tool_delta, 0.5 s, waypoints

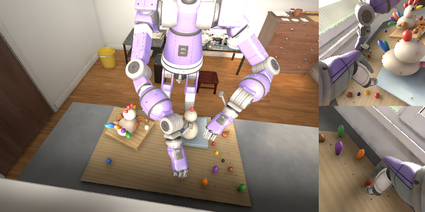R 87 689 288, 0 100 0, 24 0 -97, 19, tips 16 23 124, 15 71 125, 7 43 74, -10 40 66. L 226 635 426, -10 99 2, 75 6 66, 10, tips 15 -29 124, 15 -64 126, 7 -44 74, -10 -40 66. Base. Camera 728, 0 72 70, 100 0 0

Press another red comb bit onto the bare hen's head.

R499499509500500500491t499506500i500491500m500500499r500500500 L500500500500500500501t500501500i500500500m500501500r500500500
